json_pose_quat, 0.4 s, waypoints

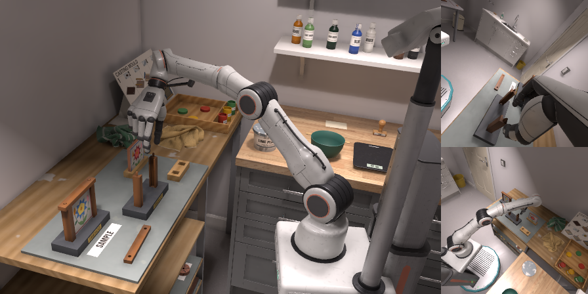R 632 -271 219, 1 5 -100, 26 97 5, 31, tips 21 30 178, 22 105 180, 9 61 110, -14 57 94, -30 55 84. Base. Camera 350 1090 981, 3 -87 -48, -100 -6 6
{"arm": {"position": [0.632, -0.271, 0.219], "rotation": [0.001, 0.130, 0.991, 0.025], "gripper": 0.031, "thumb": [0.021, 0.030, 0.178], "index": [0.022, 0.105, 0.180], "middle": [0.009, 0.061, 0.110], "ring": [-0.014, 0.057, 0.094], "little": [-0.030, 0.055, 0.084]}, "base": [0.000, 0.000, 0.000]}

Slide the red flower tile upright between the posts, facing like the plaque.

{"arm": {"gripper": 0.136, "thumb": [0.022, -0.016, 0.176], "index": [0.033, 0.149, 0.177], "middle": [0.008, 0.142, 0.179], "ring": [-0.014, 0.057, 0.093]}, "base": [0.000, -0.001, 0.000]}
